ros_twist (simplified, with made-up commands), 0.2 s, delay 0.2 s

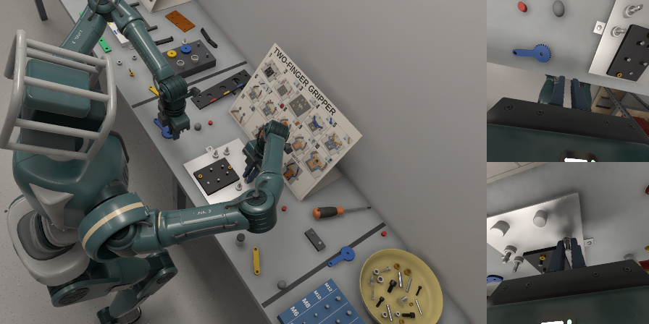R 484 -165 839, -29 1 -96, -2 -100 0, 13. L 342 55 905, 0 0 -100, -2 -100 0, 13. Base. Camera -42 -629 1995, 39 38 -84, 81 -57 13

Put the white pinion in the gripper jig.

right_twist: {linear: {x: 0.000, y: 0.000, z: 0.065}, angular: {x: 0.00, y: 0.00, z: 0.00}}
right_gripper: {position: 0.021}
left_twist: {linear: {x: 0.030, y: 0.046, z: 0.001}, angular: {x: 0.03, y: -0.03, z: 0.04}}
left_gripper: {position: 0.020}
cmd_vel: {linear: {x: 0.000, y: 0.000}, angular: {z: 0.00}}
